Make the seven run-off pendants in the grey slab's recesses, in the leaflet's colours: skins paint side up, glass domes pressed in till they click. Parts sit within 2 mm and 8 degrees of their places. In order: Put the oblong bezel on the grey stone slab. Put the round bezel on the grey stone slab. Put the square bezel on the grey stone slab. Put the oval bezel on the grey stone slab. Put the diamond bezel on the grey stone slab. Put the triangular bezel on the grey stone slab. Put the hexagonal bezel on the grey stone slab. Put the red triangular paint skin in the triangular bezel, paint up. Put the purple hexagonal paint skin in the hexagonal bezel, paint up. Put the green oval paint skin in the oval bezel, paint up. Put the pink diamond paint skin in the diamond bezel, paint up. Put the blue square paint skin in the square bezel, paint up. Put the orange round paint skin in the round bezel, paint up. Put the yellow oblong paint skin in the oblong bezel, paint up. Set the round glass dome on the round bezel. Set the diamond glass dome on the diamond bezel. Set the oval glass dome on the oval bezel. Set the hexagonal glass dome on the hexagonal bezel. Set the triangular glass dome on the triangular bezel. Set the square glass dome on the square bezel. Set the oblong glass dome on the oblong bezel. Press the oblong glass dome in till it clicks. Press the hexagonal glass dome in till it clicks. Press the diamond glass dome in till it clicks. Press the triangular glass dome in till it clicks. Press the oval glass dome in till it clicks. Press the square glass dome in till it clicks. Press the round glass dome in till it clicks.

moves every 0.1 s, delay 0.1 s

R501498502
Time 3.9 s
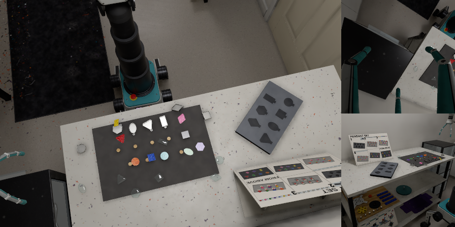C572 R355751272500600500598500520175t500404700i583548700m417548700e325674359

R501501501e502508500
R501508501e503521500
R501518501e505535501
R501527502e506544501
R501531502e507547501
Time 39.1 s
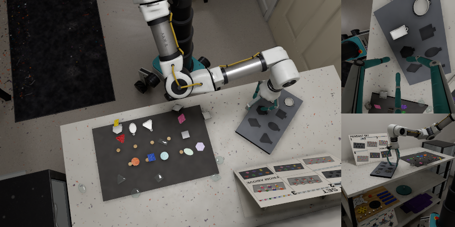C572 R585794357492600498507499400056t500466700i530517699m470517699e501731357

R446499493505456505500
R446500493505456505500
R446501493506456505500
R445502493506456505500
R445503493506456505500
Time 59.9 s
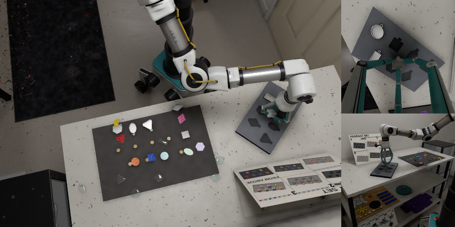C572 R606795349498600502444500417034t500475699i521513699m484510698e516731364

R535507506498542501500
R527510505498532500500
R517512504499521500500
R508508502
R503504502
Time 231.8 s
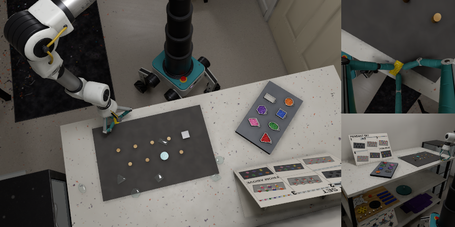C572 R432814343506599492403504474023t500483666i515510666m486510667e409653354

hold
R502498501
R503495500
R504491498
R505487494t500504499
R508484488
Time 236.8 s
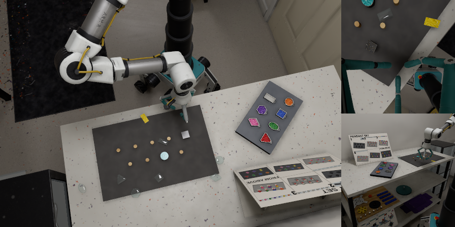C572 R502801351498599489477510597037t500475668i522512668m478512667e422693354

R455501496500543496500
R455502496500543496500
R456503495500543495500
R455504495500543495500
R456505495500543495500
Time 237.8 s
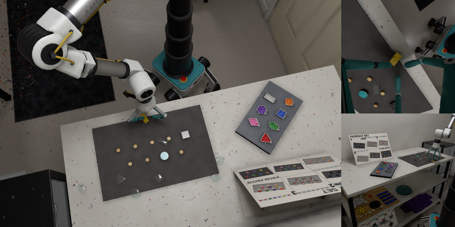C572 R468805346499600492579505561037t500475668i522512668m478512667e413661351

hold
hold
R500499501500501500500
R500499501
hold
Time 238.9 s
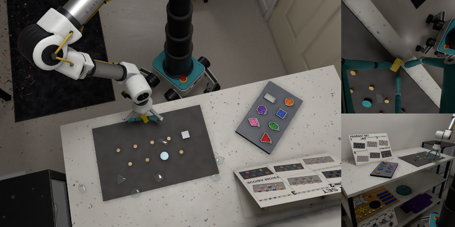C572 R466810346500600493583504555037t500475668i522512668m478512667e413663352

R501509501
R500505501500500500500
R500502501
hold
hold
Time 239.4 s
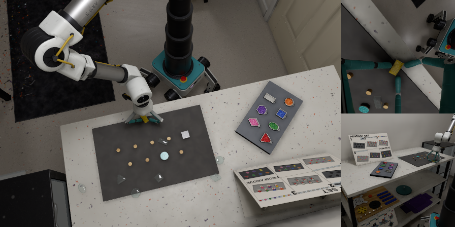C572 R466814346500600493583504555037t500475667i522512668m478512667e412667353

Rt500502501i497499500m502499500
Rt500508501i492496500m507496500
Rt500501500i499499499m501500500
Rt500503499i497498498m504498499
Rt500503499i496498498m504498498
hold
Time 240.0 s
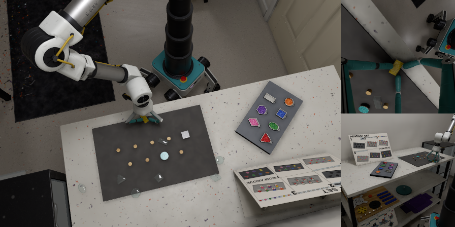C572 R466814346500600493583504555027t500480666i517510666m483510667e412668353

hold
hold
Rt500502500
Ri499498500m501498500
hold
hold
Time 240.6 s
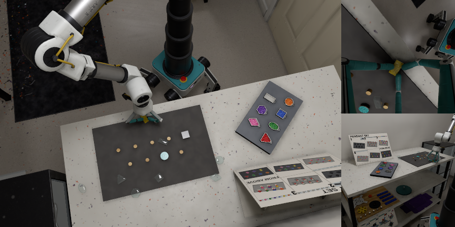C572 R466814346500600493583504555021t500482666i514509666m486509666e412668353

R500498501
R501495501
R502491499
R505488495501500500500
R509486490504500500500t500503498i498498499m502498499
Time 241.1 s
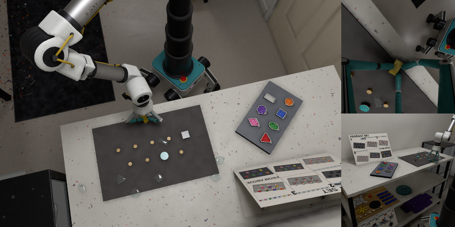C572 R466812346500600493583504555021t500482667i514508667m486509666e412667353

R512485487507500500500
R514487487
R513490491504500500500
R509493496
R505496499
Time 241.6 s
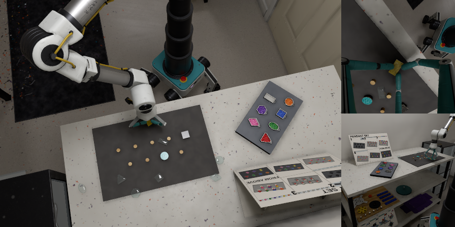C572 R471808341500600500583500555020t500482667i513508667m487509666e413664351

hold
Rm500498500
hold
hold
R508497503500499500500
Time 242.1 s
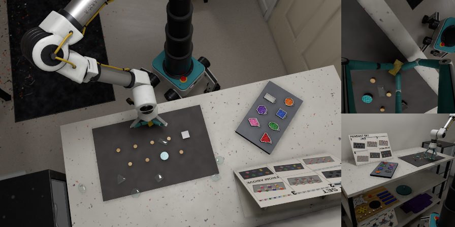C572 R472807341500600500583500555020t500482667i513508667m487508666e413664351

R517496505
R532494508500497500500
R544494510500496500500
R557494513500495500500
R564494515500495500500
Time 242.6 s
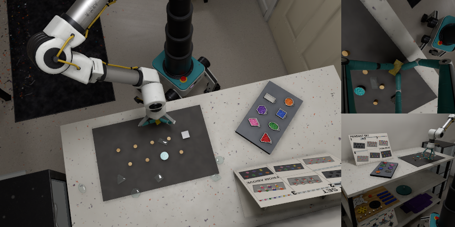C572 R482806343500600500582500558020t500482667i513508666m487508666e414671352

R569494516500495500500
R571494516499495500500
R571495516499494500500
R571495516499494500500
R571496516500494500500
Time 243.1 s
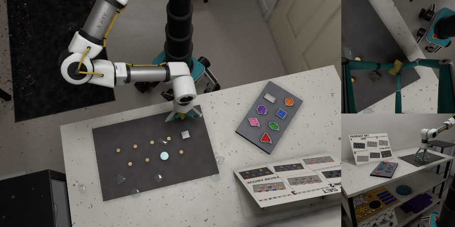C572 R510804349500600500577500564020t500482667i513508666m487508666e423697356

R571496516500494500500
R571496516499494500500
R570497516499495500500t500504499i500497500m499497500
R570498516499495500500
R571498516500495500500
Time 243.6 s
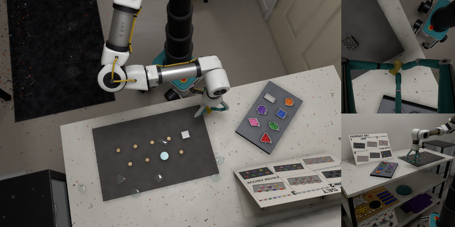C572 R538803355500600500572500570021t500482667i513508667m487508667e446717358

R571498516500494500500
R571498516500494500500
R570499517499494499500
R570500517499494499500
R570500517499494499500
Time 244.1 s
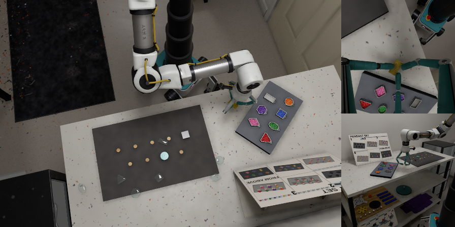C572 R567804362500600500566500575021t500481668i513508667m487508667e474727361

R570500516500494500500
R568501516500495500500
R564501515500495499500
R556502513499496499500
R547502511499496499500
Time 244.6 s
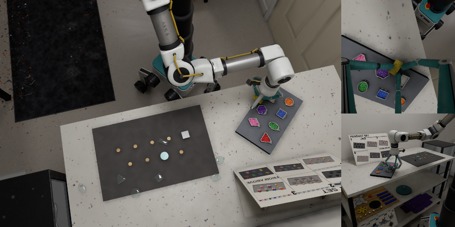C572 R595805368499600501560500580021t500481668i513508667m487508667e502727367

R535503508
R524504506
R513503504
hold
hold
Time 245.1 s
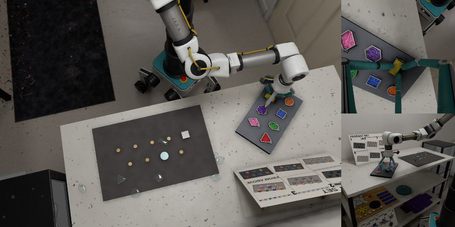C572 R607806371500600500557500582021t500481668i513508667m487508667e516724373

hold
hold
R499499501500499500500
hold
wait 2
R501499502496501501500
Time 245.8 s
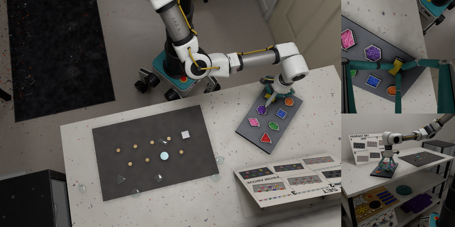C572 R607807370500600500557500582021t500481668i513508667m487508667e516724373

R501499502491501502500
R501499503488501503500
R501499504487501503500
R501499503490500502500
hold
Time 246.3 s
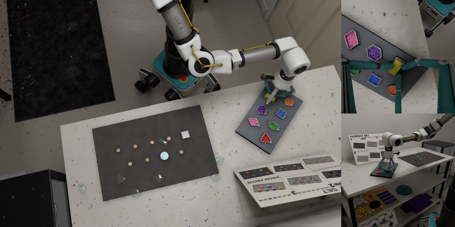C572 R607807370497599488558512581021t500481668i513508667m487508667e518725375

hold
R500500501
R500501501
R500502501
hold
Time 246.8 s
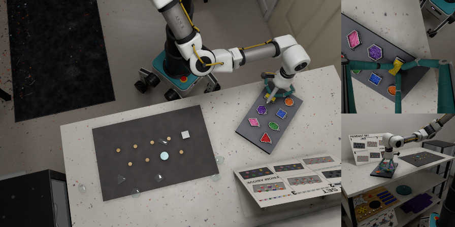C572 R607807370497599484557515581021t500481668i513508667m487508667e519725376

hold
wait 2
Rt500502499i500499500m500499500
Rt500499500i499500500m501500500
Ri501501500m499501500
Rt500498500i502501500m498501500
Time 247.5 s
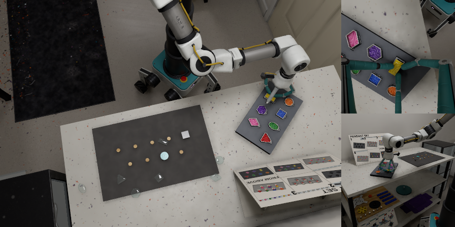C572 R607807370497599484557515581021t500481668i513508667m487508667e519725376

Rt500496500i506503500m494503500
Ri506503500m494503500
Rm496502501
hold
hold
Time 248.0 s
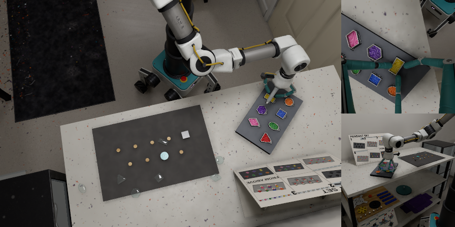C572 R607807370497599484557515581034t500477668i520511667m480512668e519725376

hold
R500491501
R500482501
R500473501
R499468501
R499469501
R499474501
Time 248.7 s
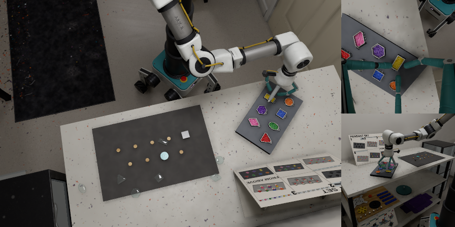C572 R607801370497599484557514581034t500477668i520511667m480512668e518724374

R500483501
hold
hold
R500498502
hold
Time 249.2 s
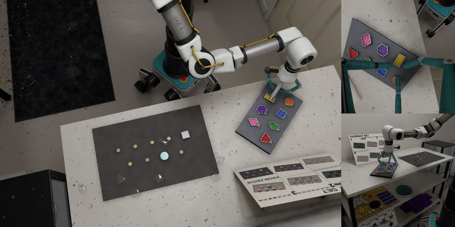C572 R607794370497599484557515581034t500477668i520511667m480512668e518723372

hold
Rt500497504i503502504m497501504
Rt500481518i515509518m485509518
Rt500455529i538522530m462522529
Rt500441525i546527526m454527526
Rt500454511i538522512m462522512
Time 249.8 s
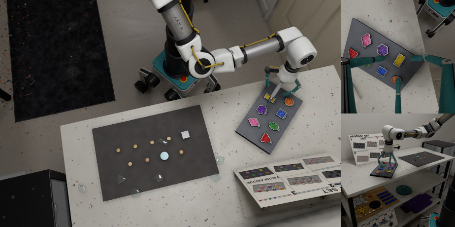C572 R607794370497599484557515581104t500440695i550529694m450529694e518723372

Ri523513502m477513502
Rt500491499i512507499m488507499
hold
Rt500498500
R500498501
Re501502498
Re501505497
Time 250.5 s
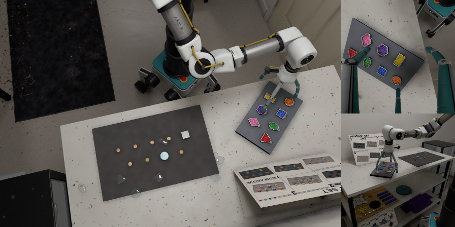C572 R607794370497599484557515581175t500403700i583548699m417548700e518723372

Re501509496
R500498501e502513496
Re502516495
Re503518494
Re503519494
